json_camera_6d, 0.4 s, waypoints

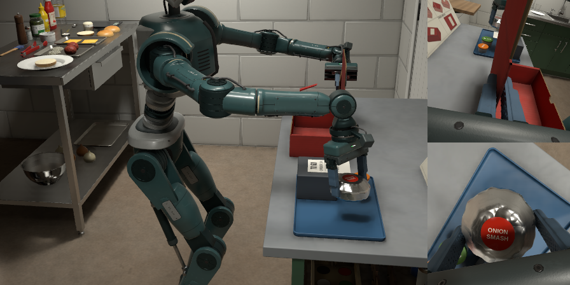R 338 106 1334, 16 95 27, -79 28 -54, 92. L 428 -189 1808, -19 62 -76, -98 -5 20, 8. Base. Camera 757, -4 -91 -41
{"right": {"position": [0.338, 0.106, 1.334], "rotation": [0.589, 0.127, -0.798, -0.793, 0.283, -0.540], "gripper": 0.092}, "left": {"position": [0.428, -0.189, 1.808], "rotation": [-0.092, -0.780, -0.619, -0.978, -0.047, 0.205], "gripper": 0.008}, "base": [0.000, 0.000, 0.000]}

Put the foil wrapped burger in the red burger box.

{"right": {"position": [0.327, 0.048, 1.387], "rotation": [0.596, 0.125, -0.793, -0.787, 0.286, -0.546], "gripper": 0.088}, "left": {"position": [0.429, -0.186, 1.810], "rotation": [-0.094, -0.774, -0.626, -0.978, -0.045, 0.202], "gripper": 0.006}, "base": [0.000, 0.000, 0.000]}
